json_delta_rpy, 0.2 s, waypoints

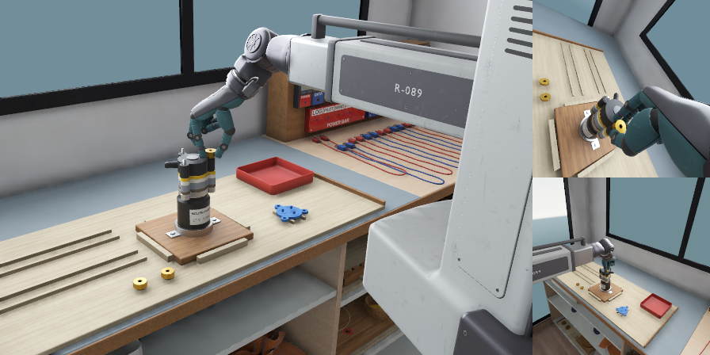R 616 290 199, 0 -2 -100, 48 88 -2, 16, tips 16 32 121, 24 62 123, 6 64 123, -8 29 65, -17 31 57. Base. Camera -399 533 572, 87 -31 -38, -32 -95 3

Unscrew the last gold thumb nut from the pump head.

{"arm": {"position": {"x": 1.2, "y": -2.1, "z": -0.9}, "rotation": {"roll": 0.7, "pitch": 0.8, "yaw": 30.0}, "grip": 0.01, "thumb": {"thumb_x": -2.7, "thumb_y": 12.0, "thumb_z": -4.0}, "index": {"index_x": -1.6, "index_y": -4.2, "index_z": -1.1}, "middle": {"middle_x": -0.2, "middle_y": -6.9, "middle_z": -2.4}, "ring": {"ring_x": 0.0, "ring_y": -0.1, "ring_z": -2.3}, "little": {"little_x": 0.6, "little_y": 0.0, "little_z": 0.6}}, "base": {"forward": 0.0, "left": -0.2, "turn_left": 0.0}}
